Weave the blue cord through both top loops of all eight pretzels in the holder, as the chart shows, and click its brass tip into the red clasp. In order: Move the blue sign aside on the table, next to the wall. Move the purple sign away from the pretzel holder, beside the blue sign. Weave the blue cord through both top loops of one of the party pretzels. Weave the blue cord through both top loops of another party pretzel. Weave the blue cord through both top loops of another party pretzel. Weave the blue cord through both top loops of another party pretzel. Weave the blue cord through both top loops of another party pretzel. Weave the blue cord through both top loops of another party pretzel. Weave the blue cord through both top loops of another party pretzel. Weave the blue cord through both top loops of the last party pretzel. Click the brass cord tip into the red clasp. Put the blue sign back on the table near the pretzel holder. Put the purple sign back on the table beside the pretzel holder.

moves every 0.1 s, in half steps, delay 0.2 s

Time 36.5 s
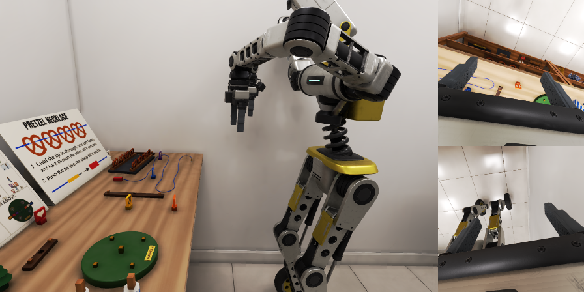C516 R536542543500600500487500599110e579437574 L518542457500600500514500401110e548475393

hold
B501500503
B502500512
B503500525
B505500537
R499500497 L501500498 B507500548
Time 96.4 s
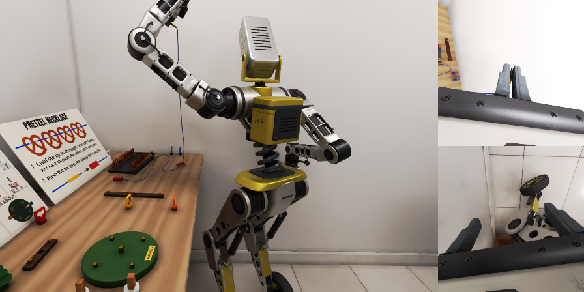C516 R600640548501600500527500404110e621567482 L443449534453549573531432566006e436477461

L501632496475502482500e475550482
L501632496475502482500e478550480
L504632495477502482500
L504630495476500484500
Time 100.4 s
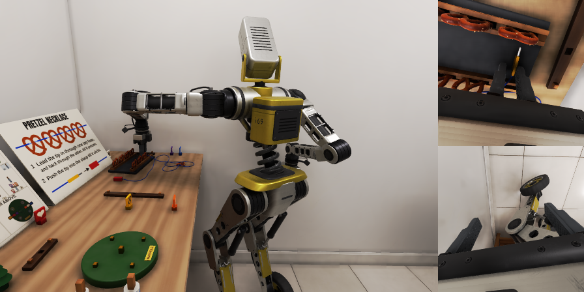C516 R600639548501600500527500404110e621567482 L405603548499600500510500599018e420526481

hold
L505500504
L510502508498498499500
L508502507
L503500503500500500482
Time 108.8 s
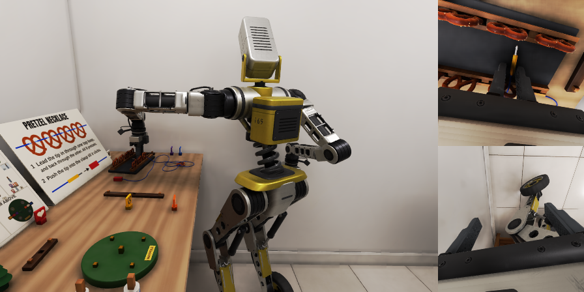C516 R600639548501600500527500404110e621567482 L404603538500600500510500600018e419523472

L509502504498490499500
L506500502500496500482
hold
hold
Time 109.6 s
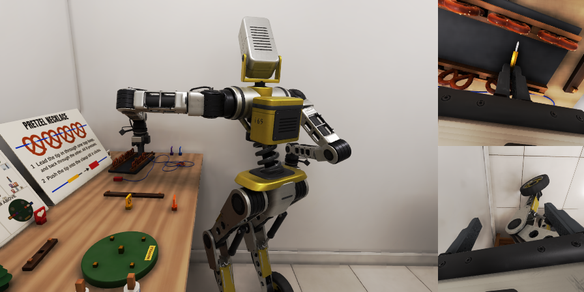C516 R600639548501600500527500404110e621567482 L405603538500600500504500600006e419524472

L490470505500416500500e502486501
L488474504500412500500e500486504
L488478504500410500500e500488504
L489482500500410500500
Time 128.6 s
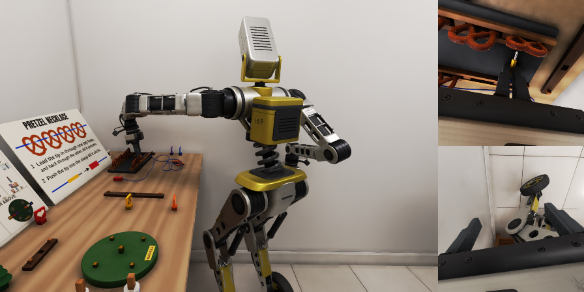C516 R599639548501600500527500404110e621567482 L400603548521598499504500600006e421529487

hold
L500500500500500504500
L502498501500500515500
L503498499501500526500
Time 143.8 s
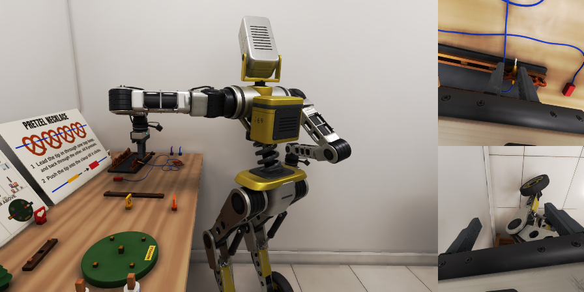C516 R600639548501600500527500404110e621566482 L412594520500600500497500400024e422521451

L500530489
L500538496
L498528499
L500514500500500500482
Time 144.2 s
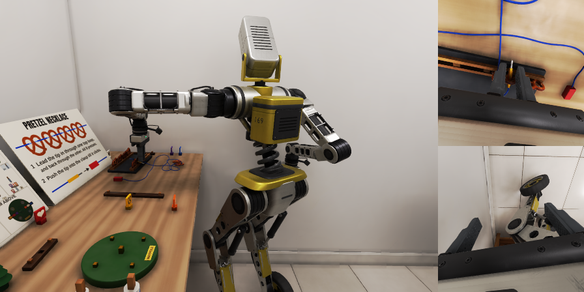C516 R600639548501600501527500404110e621566482 L412597518500600500497500400017e422522450

L500504500
hold
L500500500
L502500501
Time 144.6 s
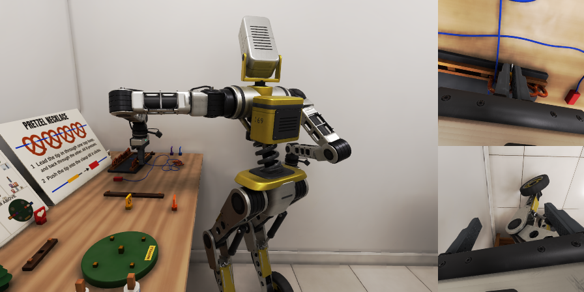C516 R600639548501600500527500404110e621566482 L412601518500600500497500400006e422523451

L511498500
L520498499
L529500498
L533498498
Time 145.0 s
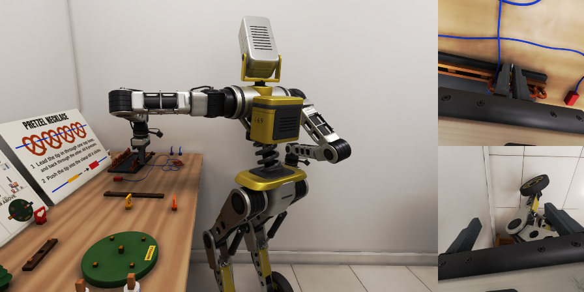C516 R600639548501600500527500404110e621566482 L414601518500600500497500400006e422523451

L523478501
L512454503500504500500
L511434500500518500500
L517426496500532500500
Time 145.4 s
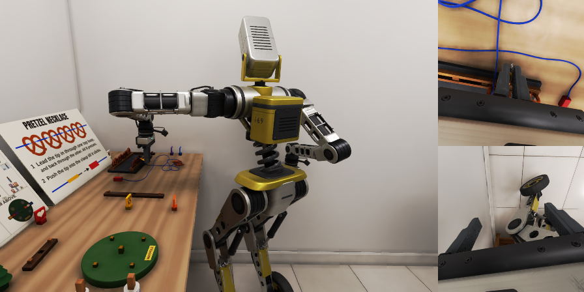C516 R600639548501600500527500404110e621566482 L419598518500600500496500400006e422523449

L527434502500538500500
L542450512498540499500
L554472521498542499500
L562492529498542499500e491484535
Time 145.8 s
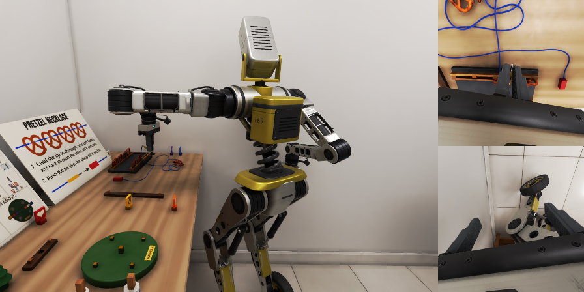C516 R600639548501600501527500404110e621566482 L424583518499600500473500404006e423521446

L563502531500542500500
L562502533501542498500
L562504533501540498500
L559506532500540500500
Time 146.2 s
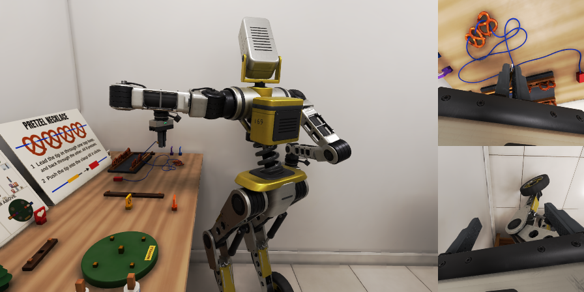C516 R600639548501600500527500404110e621567482 L437581525499600500444499417006e421518454

L549504528500542500500
L535504520501538498500
L518502509501524498500
L506500502
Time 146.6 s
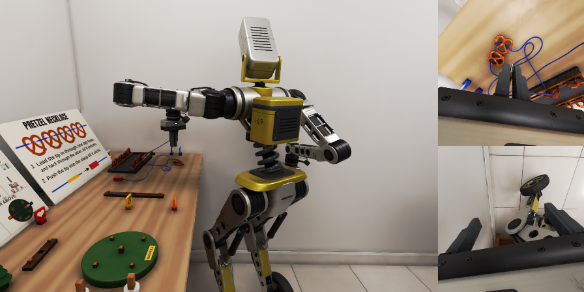C516 R600639548501600500527500404110e622567482 L449582531499600500421499439006e420517465

hold
hold
hold
L496488499500512500500
L493474497500526500500
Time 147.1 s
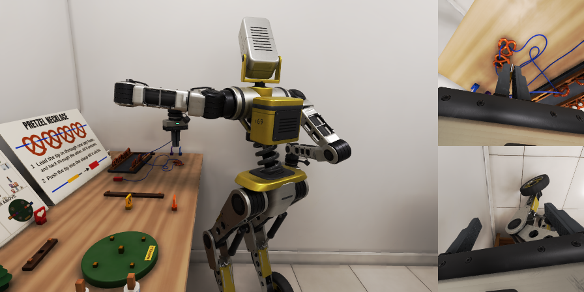C516 R600639548501600500527500404110e622567482 L450582532500600500417500445006e420517468

L491458496500532500500e503482488
L491446496499532502500e503476488
L491442496501532503500
L491442496501532503500
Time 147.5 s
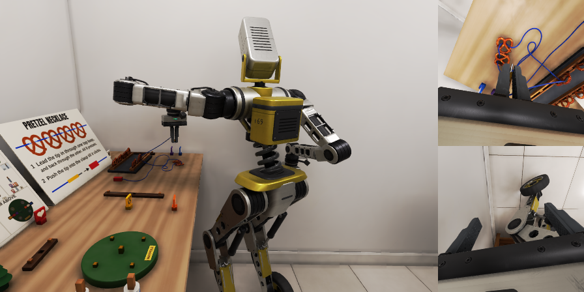C516 R600639548501600500527500404110e622567482 L449575531500600500408500461006e420515466

L490442498503532503500
L489442500505532504500
L489442500506532507500
L489444502506532507500
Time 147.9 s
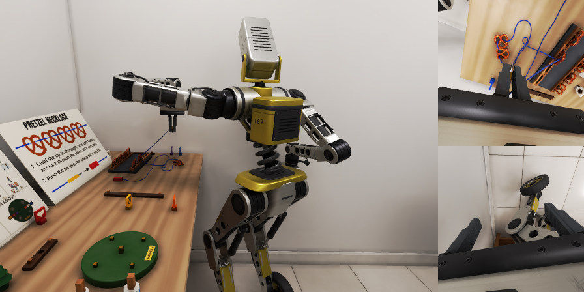C516 R600639548501600500527500404110e622567482 L447563531498600503401498485006e421511463

L489444502507530509500
L490444503511530511500
L490442505512532513500
L487442506511532515500e505482487
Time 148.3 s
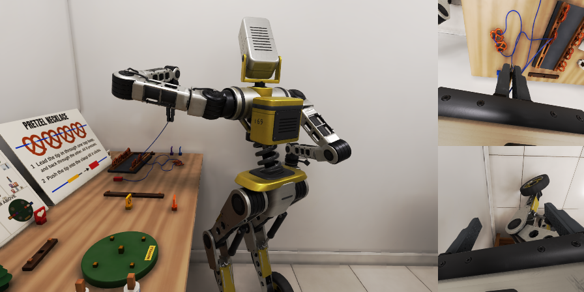C516 R600639548501600500527500404110e622567482 L444550531493599509401492508006e421509461

L489442506511530517500
L489442506512530518500
L488442508512530520500
L488440508512530520500
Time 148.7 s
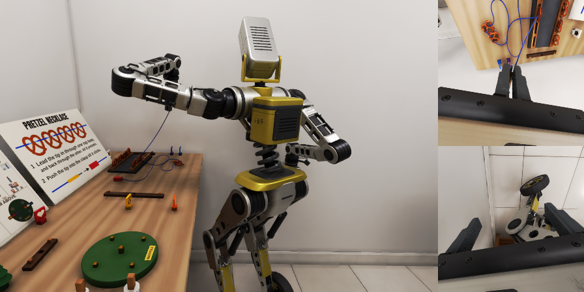C516 R600639548501600500527500404110e621567482 L442537532485597520407479531006e422505458

L490438509511530521500
L491438507509530521500
L491436507508528523500
L490436509508528524500
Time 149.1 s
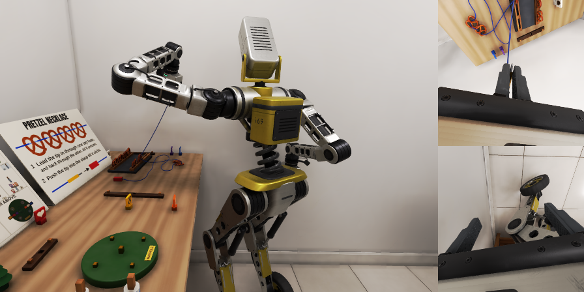C516 R600639548501600500527500404110e621567482 L439524534477591533421462548006e423503457

L492436510508528524500e507480498
L492436510508528524500e508478497
L493434508507526526500
L494432509505524526500
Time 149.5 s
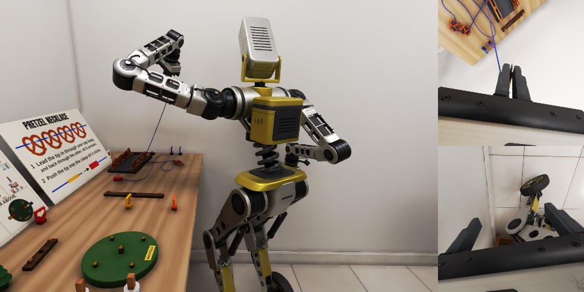C516 R600640548501600500527500404110e621567482 L438509536469584544441447561006e424500457

L496432509504524527500
L496432509504524527500
L497432507502524527500
L495432507502524529500
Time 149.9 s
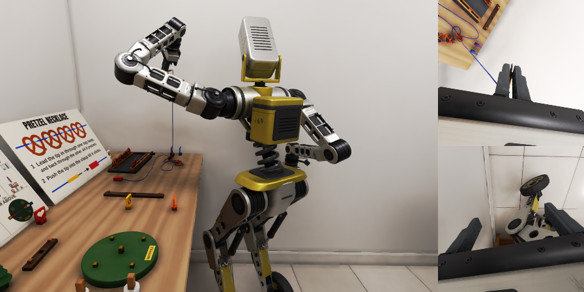C516 R600640548501600500527500404110e621567482 L436495538462576553466435568006e426495458

L497430507502522529500
L499430508502520529500e512474507
L501430509499520530500e515472506
L499430508499520530500e513472510
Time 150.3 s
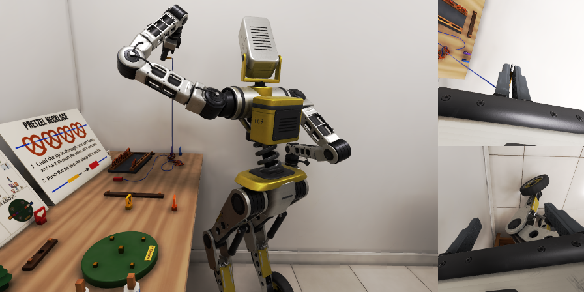C516 R600639548501600500527500404110e621567482 L436479539457567561492430571006e427490461

L502436507497520529500e513476511
L502446505496518526500e512478509
L501468503498510516500
hold
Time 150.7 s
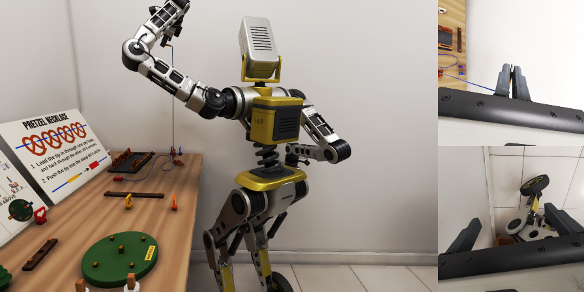C516 R600639548501600500527500404110e621567482 L436466541453559566516432572006e431484463

hold
L500500500
hold
hold
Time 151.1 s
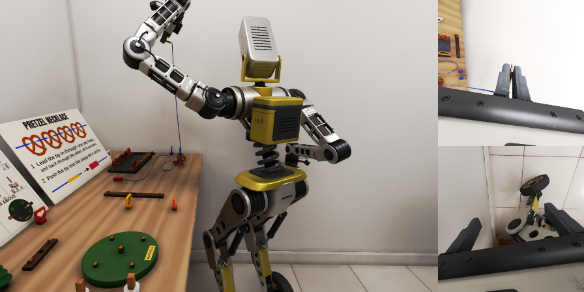C516 R600639548501600500527500404110e621567482 L436462541452556567524434572006e431482463

hold
hold
hold
hold
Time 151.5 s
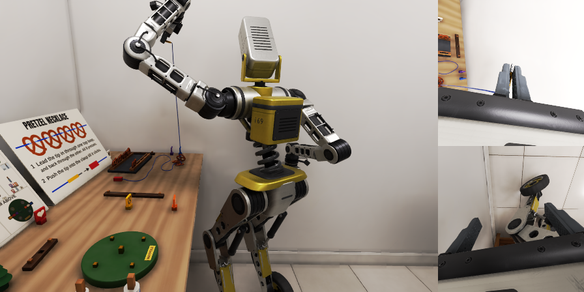C516 R600639548501600500527500404110e621567482 L436462541452556567524434572006e431482463

hold
hold
hold
hold
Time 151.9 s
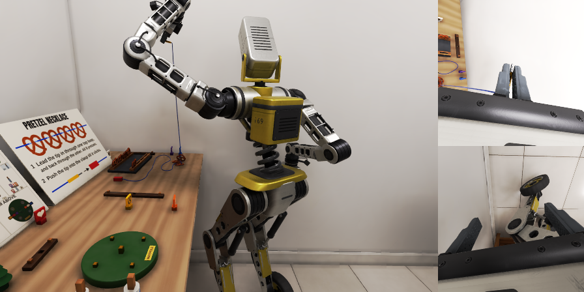C516 R600639548501600500527500404110e621567482 L436462541452556567524434572006e431482464

hold
hold
hold
hold
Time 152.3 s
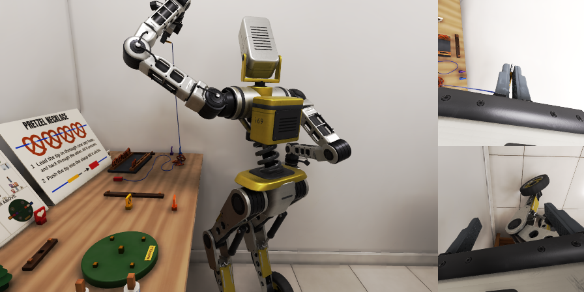C516 R600639548501600500527500404110e621567482 L436462541452556567524434572006e431482464

hold
hold
hold
hold
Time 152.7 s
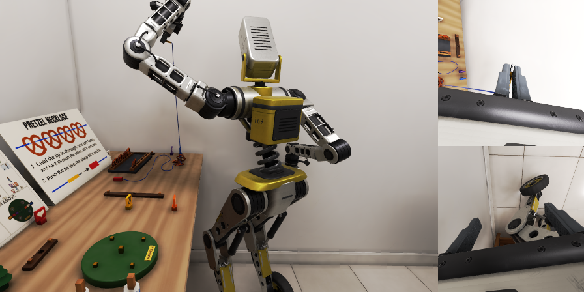C516 R600639548501600500527500404110e621567482 L436462541452556567524434572006e431482464

hold
hold
hold
hold
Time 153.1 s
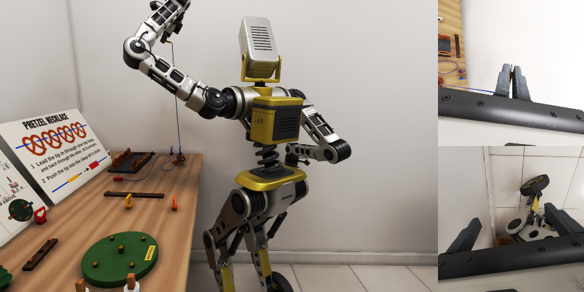C516 R600639548501600500527500404110e621567482 L436462541452556567524434572006e431482464

hold
L500534500491500494500
L501572498482498491500
L500606496477498489500
L501624496477498487500
L501632496477498487500e481544482
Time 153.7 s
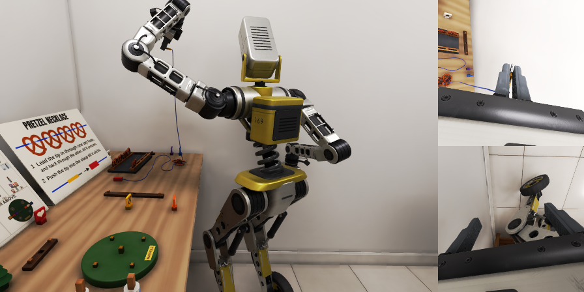C516 R600639548501600500527500404110e621567482 L436470541454562563521438576006e430485463

L502632494477498489500e484542481
L503632493478498489500e485542488
L502632494478498489500e486540492
L500630494476498491500e487538495
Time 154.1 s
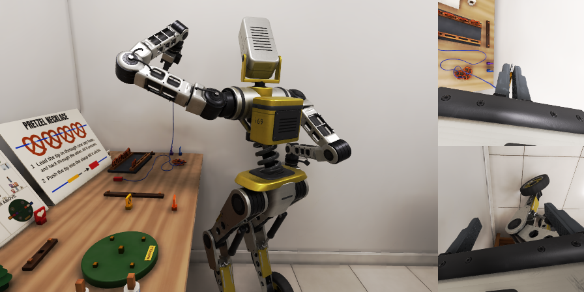C516 R600640548501600500527500404110e621567482 L436498540459576551515450586006e426494460

L498630489476498491500e491536496
L493628480478498491500
L488626470478498491500
L485624462478498491500
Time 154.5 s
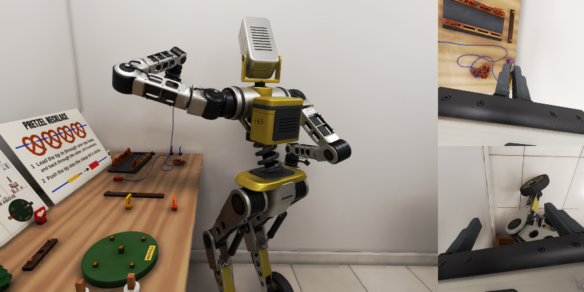C516 R600639548501600500527500404110e621567482 L436530538465587534509467594006e423503459

L480622458476498491500
L479620455476498491500
L478618457477498493500
L467616463477498493500e501524492
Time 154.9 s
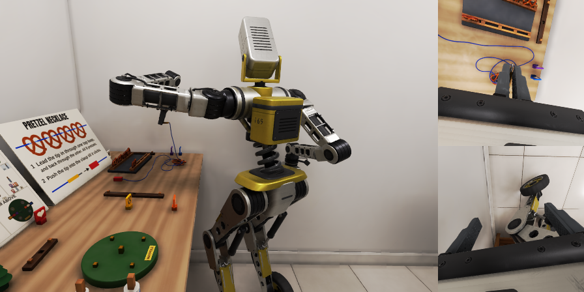C516 R600639548501600500527500404110e621567482 L432558529471594517506484598006e422513454

L453614471479496494500e499516497
L439602485486498497500
L430588498
L421566504
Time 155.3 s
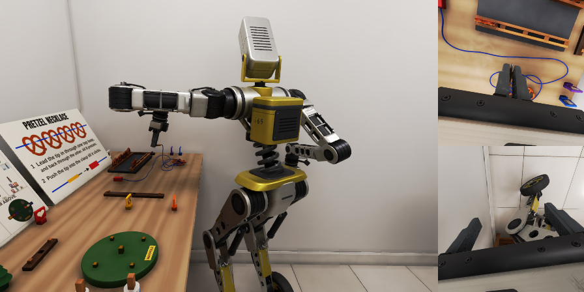C516 R600639548501600500527500404110e621567482 L424583522476597501503500600006e422519451

L417546504
L421526504
L431516505
L441508507
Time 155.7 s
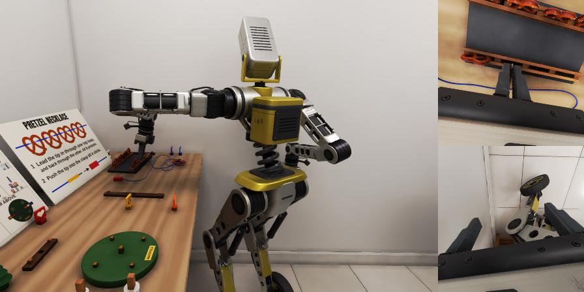C516 R600639548501600500527500404110e621567482 L407597522476597500504501600006e421522453

L451508504
L463514502
L474520501
L485516500
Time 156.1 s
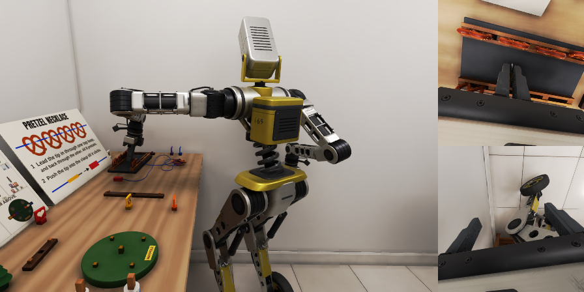C516 R600639548501600500527500404110e621567482 L396599523476597500504501600006e421523455

L493510502500500500511
L497504501
L500502500
hold
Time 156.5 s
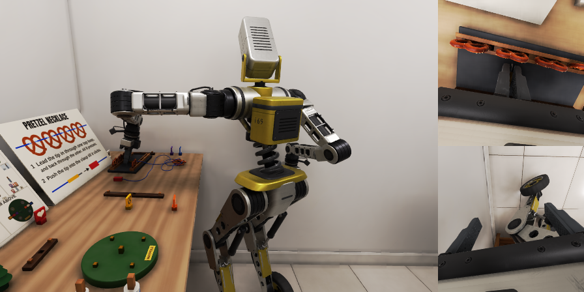C516 R600639548501600500527500404110e621567482 L392603523476597500504500600017e421524457

L503500499501500498500
L516500498500500485500
L530500499499500470500
L537500499500500468500
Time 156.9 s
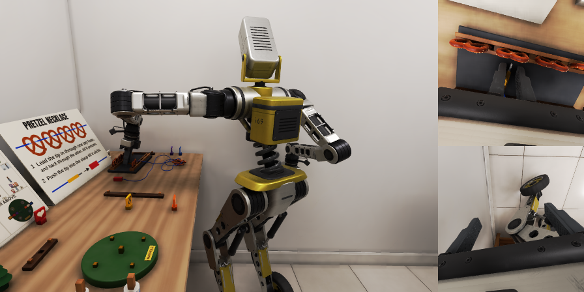C516 R600639548501600500527500404110e621567482 L393603523478598501504500600017e421524457

L535500499499500474500
L522502498500500485500
hold
hold
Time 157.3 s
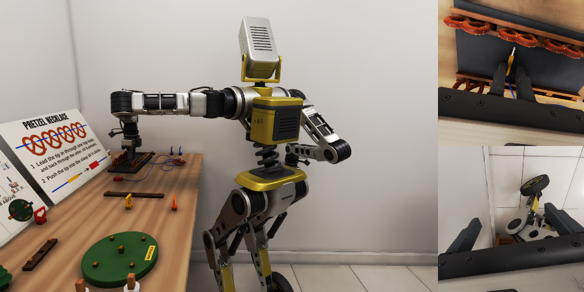C516 R600639548501600500527500404110e621567482 L400603522499600500504500600017e421524457

hold
L504500495
L508502490
hold
L503500499498500499482
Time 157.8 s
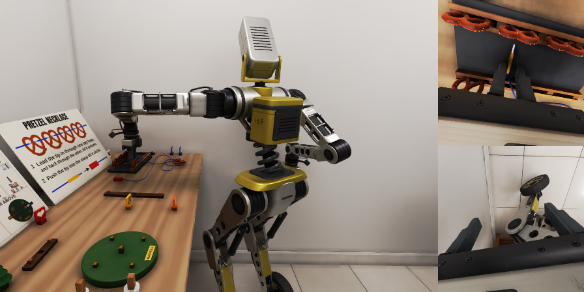C516 R600639548501600500527500404110e621567482 L401603522500600500504500600017e421525457

L500500500
L500500500
hold
L500498500
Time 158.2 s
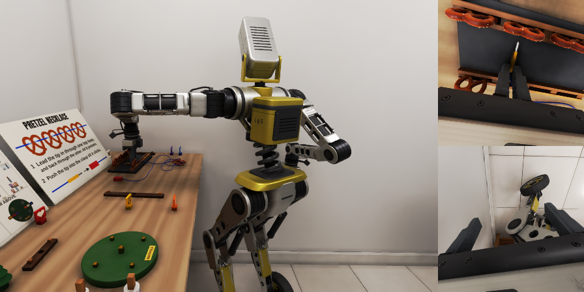C516 R600639548501600500527500404110e621567482 L401603521500600500504500600007e421525456

L501482503
L505466504
L519468505
L537480504e501490492
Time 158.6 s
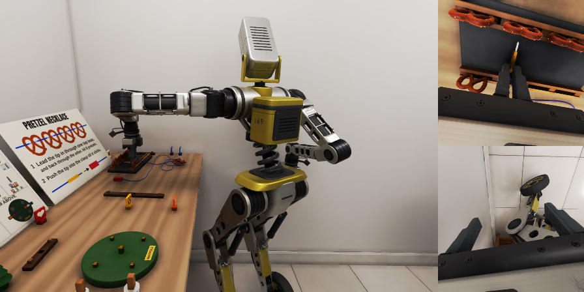C516 R600639548501600500527500404110e621567482 L401602521500600500504500600006e421524456

L562490501e501492486
L579498495e503498482
L574500482e504502474
L556496466e508502462
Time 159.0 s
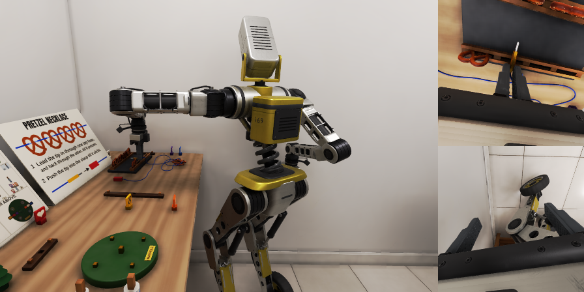C516 R600640548501600500527500404110e621566482 L412597522500600500504500600006e421522454

L528498451e516504448
L507500445e520504443
L495500457
L495500474
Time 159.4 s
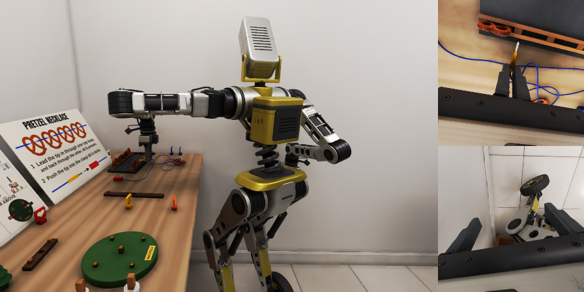C516 R600640548501600500527500404110e621567482 L422596514500600500504500600006e424523446

hold
L499500497
hold
hold
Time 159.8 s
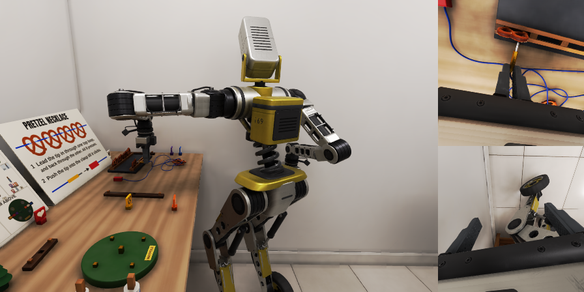C516 R600639548501600500527500404110e621567482 L421596509500600500504500600006e426524439

L485500500
L472500500
L470500501
L471500502
L473500502
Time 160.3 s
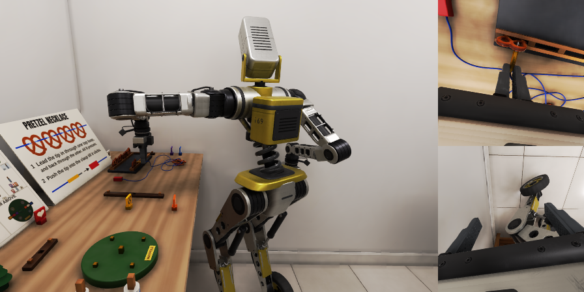C516 R600639548501600500527500404110e621567482 L417596509500600500504500600006e426524440

L477502504
L481502503
L489502502
hold
